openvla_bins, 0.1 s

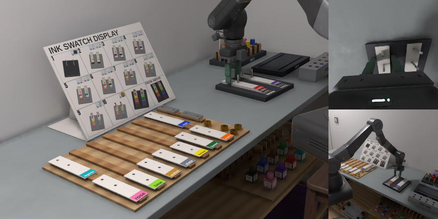R 257 -118 1671, 4 93 37, 70 -29 65, 47. Base. Camera 566, -4 -93 -37

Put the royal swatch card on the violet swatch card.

127 119 124 128 128 128 108 128 128 128
